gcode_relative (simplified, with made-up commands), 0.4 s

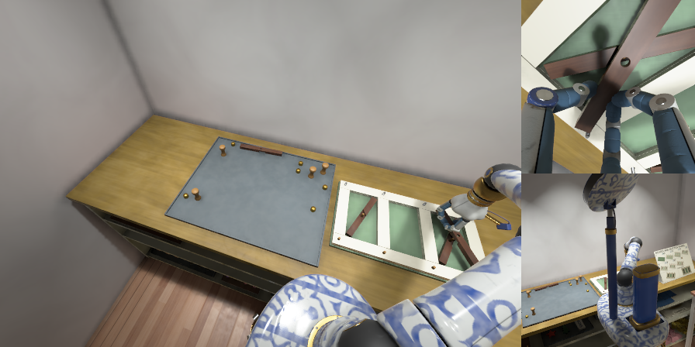R 560 -335 64, -2 -6 -100, -39 92 -5, 14, tips 0 -21 145, 5 10 140, -5 10 140. Base. Camera 12 176 773, 60 21 -78, 33 -94 0

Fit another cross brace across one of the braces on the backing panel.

G91 G1 X-0.1 Y0.0 Z-4.7 A-0.1 B0.5 C0.0 S16.7
